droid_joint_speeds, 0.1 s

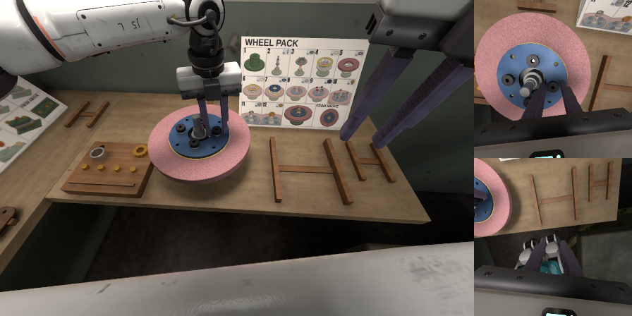R joints 148 52 -111 122 -47 95 90, 300 -211 303, 0 0 -100, -42 -91 0, 35. L joints 101 11 -95 78 -79 90 -107, 492 18 147, 0 0 -100, 13 -99 0, 35. Torso joints 385. Base. Head -5 54. Camera 143 -7 484, 58 -6 -81, -9 -100 0

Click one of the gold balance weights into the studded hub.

[0.00, 0.00, 0.00, 0.01, 0.00, 0.00, 0.00, 0.73, 0.10, 0.03, 0.07, 0.03, 0.07, 0.10, 0.02, 0.73, 0.001, 0.000, 0.000, 0.00, 0.00, 0.00]
